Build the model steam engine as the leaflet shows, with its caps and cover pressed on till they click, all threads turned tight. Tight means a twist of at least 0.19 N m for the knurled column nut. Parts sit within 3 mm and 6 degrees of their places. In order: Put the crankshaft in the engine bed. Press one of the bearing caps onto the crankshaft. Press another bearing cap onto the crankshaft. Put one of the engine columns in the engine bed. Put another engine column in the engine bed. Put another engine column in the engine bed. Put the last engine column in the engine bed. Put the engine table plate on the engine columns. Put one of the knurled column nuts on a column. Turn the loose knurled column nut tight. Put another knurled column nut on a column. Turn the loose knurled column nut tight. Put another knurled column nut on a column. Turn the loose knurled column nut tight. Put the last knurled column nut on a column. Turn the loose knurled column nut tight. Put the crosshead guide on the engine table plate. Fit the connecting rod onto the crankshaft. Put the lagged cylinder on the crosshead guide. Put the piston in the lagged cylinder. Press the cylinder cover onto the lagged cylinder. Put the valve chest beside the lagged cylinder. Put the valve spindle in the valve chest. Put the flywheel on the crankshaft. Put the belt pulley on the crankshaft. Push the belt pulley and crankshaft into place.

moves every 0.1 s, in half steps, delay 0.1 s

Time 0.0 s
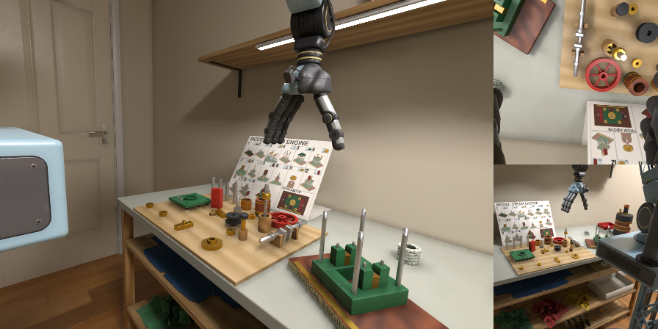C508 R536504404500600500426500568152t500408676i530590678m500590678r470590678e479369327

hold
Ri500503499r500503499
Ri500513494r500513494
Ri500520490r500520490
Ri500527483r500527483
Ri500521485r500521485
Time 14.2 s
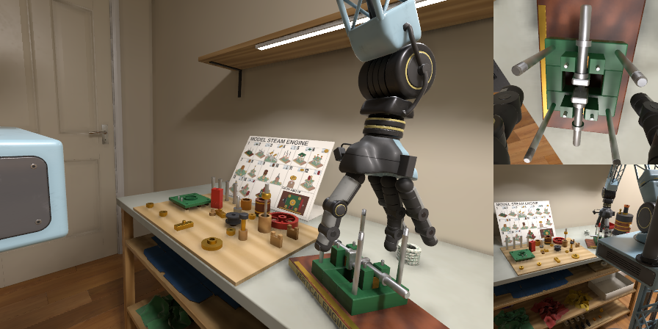C508 R552544350489599496595511528136t500422681i530625657m500580682r470625657e496380331

hold
Rt500495498
R497496499t500499499m500499500
R489480498501506497500t500504499m500495500
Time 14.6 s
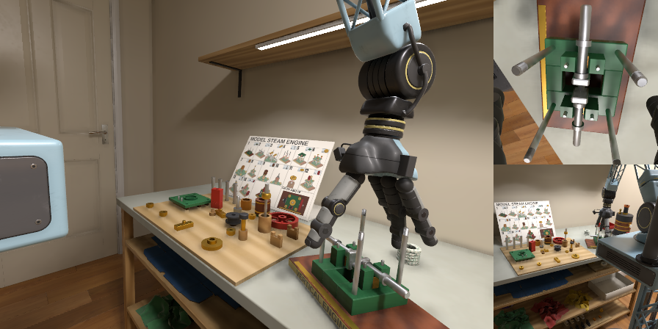C508 R552544350489599496595511528152t500409677i530625657m500590678r470625657e496380331

R476458498501514497500t500507499m500492500
R455434505502522495500t500509499m500490499
R436424516502528493500t500510499m500490499
R415430535500528494500t500509500m500490500
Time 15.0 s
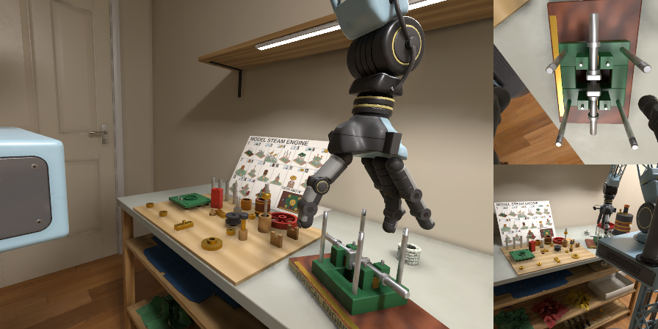C508 R545533350492600499598508516139t500417676i530625657m500579678r470625657e487373328

R402448554500526494500t500508500m500490500
R398470566501524496500t500506500m500490500
R396488573499522496500t500506500m500489500
R400504576499520498500t500507500m500489500
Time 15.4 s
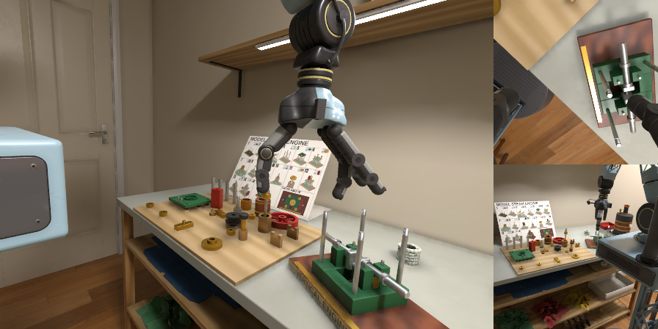C508 R525524362498600501600502496117t500427676i530625657m500567678r470625657e466363328

R403512579499520498500t500508500m500489500
R405518574499522498500t500508500m500489500
R408522571501524497500t500508500m500489500e468504535
R412526568501526497500t500509499m500488495e473506537
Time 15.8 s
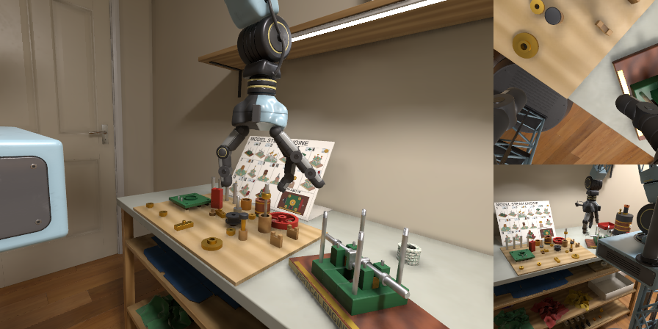C508 R504526378500600500598500480095t500435676i530625657m500553678r470625657e454361335

R416528564499526498500t500509500m500488490e471510544
R418530563499526498500t500509500m500489486e466514553
R418532563499528498500t500509500m500490487
R420534560501530497500t500509498m500491492
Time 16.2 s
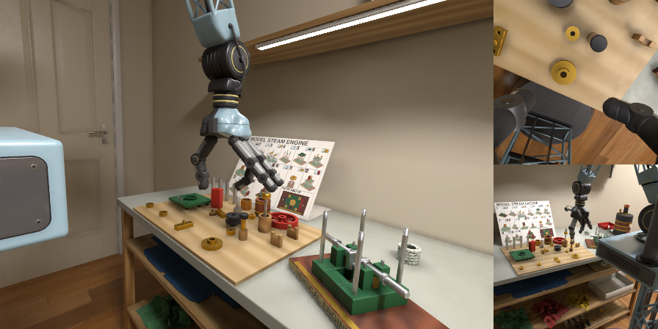C508 R486533392502600499592497461069t500444676i530625657m500537666r470625657e447364345

R421536558499530498500t500510493m500491496
R423538557499530496500t500511488
R426542556498530494500t500511485m500495500
R431548552496530495500t500510488m500496500
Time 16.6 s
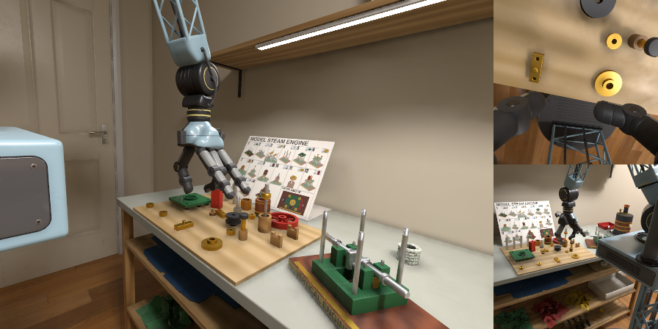C508 R469541405505600497581494441046t500458668i530625657m500527660r470625657e436369359

R445548541496526495500t500509493
R466544525497518497500t500507497
R483540512499510498500t500506500
R497542503t500505501
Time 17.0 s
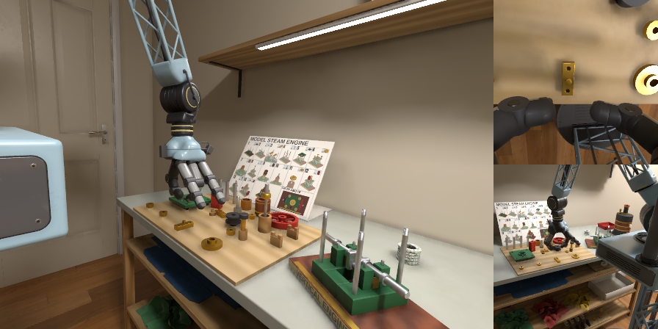C508 R459551412507599492569490428032t500469657i530625657m500524660r470625657e425377373

R500536500t500504501
R500518500
hold
hold
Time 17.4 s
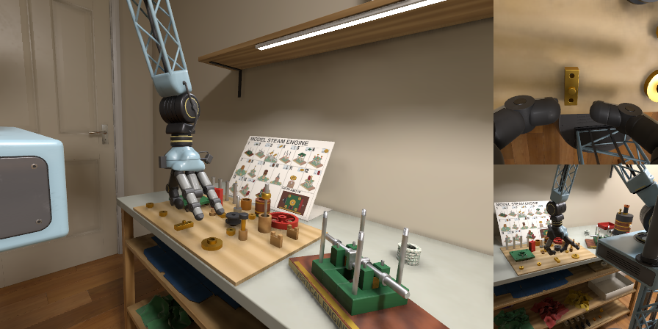C508 R459557412507599493568490428028t500473658i530625657m500524660r470625657e425382378

hold
R502514499
R502530499
R501542502
